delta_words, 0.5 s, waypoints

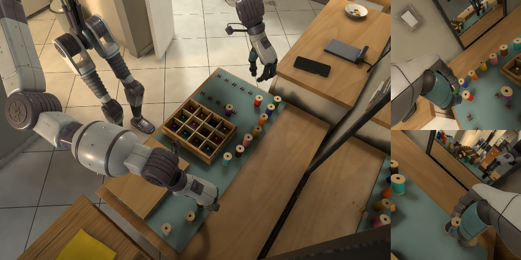R 13 823 228, -1 100 1, 92 1 -38, 23, tips 22 35 153, 31 79 154, 5 79 154. L 244 716 696, -1 100 0, -68 -1 73, 13, tips 21 -42 153, 30 -74 154, 6 -75 154. Camera 899, -1 85 52, 100 1 0

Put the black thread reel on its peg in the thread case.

R right 3 up 63 away 21 tipright 1 close 15t500508498i500498499m500495498 L up 1 tipaway 0 close 1t500500500i500501500m500500500
